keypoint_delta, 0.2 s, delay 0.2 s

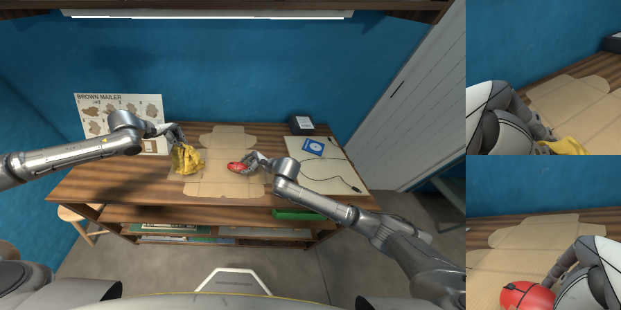R 45 581 456, -71 70 2, 3 0 100, 26, tips 14 25 133, 15 85 136, 7 48 68, -11 47 60. L -214 469 488, 41 91 -6, -29 7 -95, 0, tips 18 -45 134, 25 -56 136, 6 -51 135, -11 -49 130. Base. Head 3 47. Camera 1430, 0 74 68, 100 0 0

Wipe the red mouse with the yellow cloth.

R498506499502501515501502484t507522495i503468493m500500500r500499500 L554525510496500489499500488t502481492i496515494m500506497r500500500 B500500500
